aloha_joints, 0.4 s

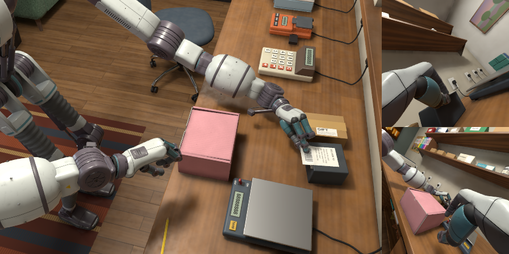R joints 37 71 -40 124 51 -15 10, 599 -209 898, 36 34 -87, 64 59 50, 29, tips 22 24 153, 22 92 155, 9 54 93. L joints 69 10 -28 36 140 -46 -115, 986 30 829, 56 -66 -50, -33 38 -87, 0, tips 22 -49 154, 25 -69 156, 8 -54 92. Torso joints 478. Base. Camera 835 -764 1743, -19 63 -75, 96 29 0
[1.197, 0.169, -0.486, 0.622, 2.445, -0.809, -2.014, 0.00, 0.022, -0.049, 0.154, 0.025, -0.069, 0.156, 0.008, -0.054, 0.092, 0.653, 1.232, -0.690, 2.167, 0.893, -0.265, 0.176, 0.24, 0.022, 0.024, 0.153, 0.022, 0.092, 0.155, 0.009, 0.054, 0.093, 0.478, 0.000, 0.000, 0.000]

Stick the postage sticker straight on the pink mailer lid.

[1.197, 0.169, -0.486, 0.622, 2.445, -0.809, -2.014, 0.00, 0.021, -0.055, 0.151, 0.025, -0.062, 0.153, 0.008, -0.053, 0.088, 0.653, 1.232, -0.690, 2.167, 0.892, -0.266, 0.177, 0.24, 0.022, 0.024, 0.153, 0.022, 0.091, 0.155, 0.009, 0.054, 0.093, 0.478, 0.000, 0.000, 0.000]
